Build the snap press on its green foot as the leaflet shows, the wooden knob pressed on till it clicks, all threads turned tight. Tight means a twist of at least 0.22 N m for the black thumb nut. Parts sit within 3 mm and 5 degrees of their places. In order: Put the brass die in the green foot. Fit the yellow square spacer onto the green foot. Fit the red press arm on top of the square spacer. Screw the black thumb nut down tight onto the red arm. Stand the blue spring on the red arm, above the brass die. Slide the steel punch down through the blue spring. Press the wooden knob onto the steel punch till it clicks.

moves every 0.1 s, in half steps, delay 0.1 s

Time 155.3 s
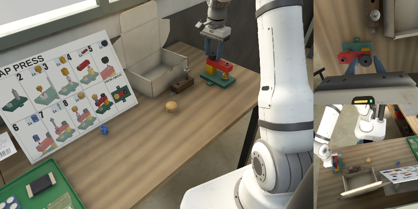C541 R548626466500600500425500566047e555529381

R501500498500386500500
R501500498500386500500
R500500500500388500500
R498500499500388500500
R500500500500386500500
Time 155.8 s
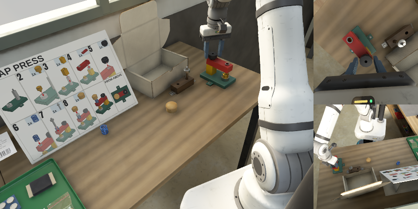C541 R548626466500600500406500466047e555529381

R500498500501386498500
R500498500501386498500
R498500499500386500500
R500500500500386500500
R502500501500386500500
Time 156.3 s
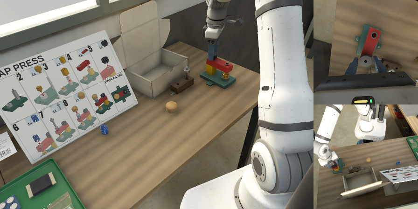C541 R548625466500600500467500406047e555529381

R500500500500410500500
R501500498500452500500
hold
R500498500
R500498500500500500477
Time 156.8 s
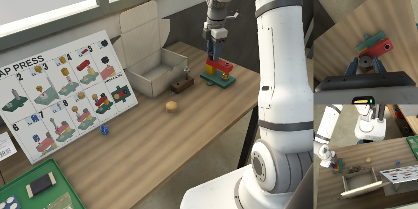C541 R548626466500600500527500404047e555529381

hold
hold
hold
hold
hold
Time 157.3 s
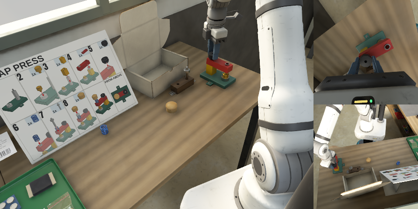C541 R548626466500600500527500404036e555529381

R500500500500524500500
R500500500500568500500
R500500500500602500500
R500500500500614500500
R500500500500616500500
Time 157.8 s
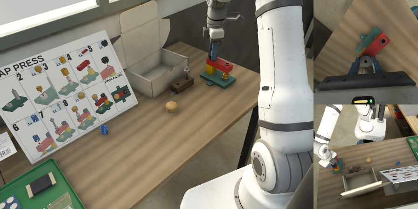C541 R548626466500600500489500401036e555529381

R500500500500616500500
R500500500500616500500
R500500500500616500500
R500500500500618500500
R500500500500618500500
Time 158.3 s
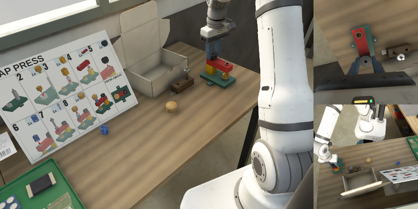C541 R548626466500600500410500456036e555529381

R500500500500616500500
R500500500500616500500
R500500500500616500500
R500500500500616500500
R500500500500616500500
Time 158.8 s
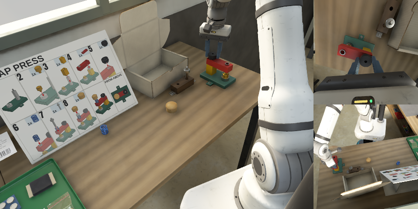C541 R548626466500600500420500560036e555529381

R500498500500616500500
R500498500500618500500
R500498500500618500500
R500498500500616500500
R500498500500616500500
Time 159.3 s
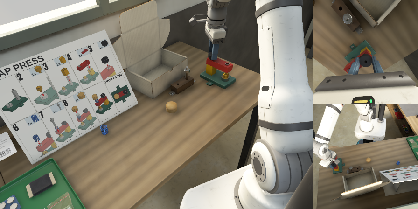C541 R548626466500600500498500600036e555529381

R500498500500616500500
R500498500500616500500
R500498500500592500500
R501498498500552500500
hold
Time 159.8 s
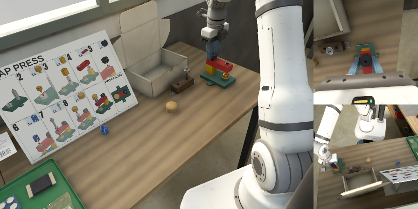C541 R548626466500600500580500560035e555529381

hold
hold
R501498498500502500513
hold
hold
hold
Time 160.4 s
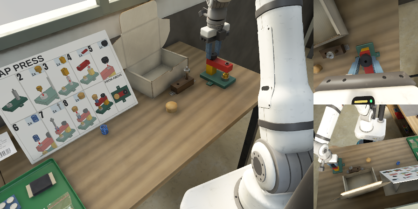C541 R548625466500600500584500554044e555529381

hold
hold
R500500500500476500500
R500500500500434500500
R500500500500400500500
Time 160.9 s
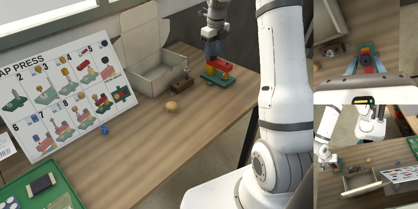C541 R548626466500600500578500562047e555529381

R500500500500388500500
R500500500500386500500
R500500500500386500500
R500500500500386500500
R500500500500386500500
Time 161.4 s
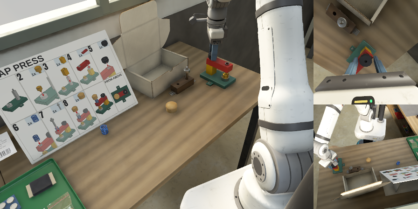C541 R548626466500600500494500600047e555529381

R500500500500410500500
R500498500500452500500
hold
hold
R500500500500500500477
